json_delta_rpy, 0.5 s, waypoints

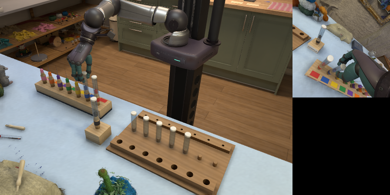R 579 -84 161, 2 1 -100, 99 16 2, 18, tips 15 28 124, 23 60 125, 7 60 125, -10 43 56, -22 42 51. Base. Camera 1062 639 666, -63 -52 -58, -64 77 1

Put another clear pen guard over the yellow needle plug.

{"arm": {"position": {"x": -0.9, "y": 5.3, "z": 28.2}, "grip": 0.56, "thumb": {"thumb_x": 0.0, "thumb_y": -15.4, "thumb_z": 0.0}, "index": {"index_x": 0.1, "index_y": 20.2, "index_z": 0.1}, "middle": {"middle_x": 0.1, "middle_y": 21.3, "middle_z": 0.0}, "ring": {"ring_x": 0.1, "ring_y": -1.8, "ring_z": 7.8}, "little": {"little_x": 1.1, "little_y": -3.2, "little_z": 6.6}}, "base": {"forward": 0.1, "left": 0.2, "turn_left": 0.0}}
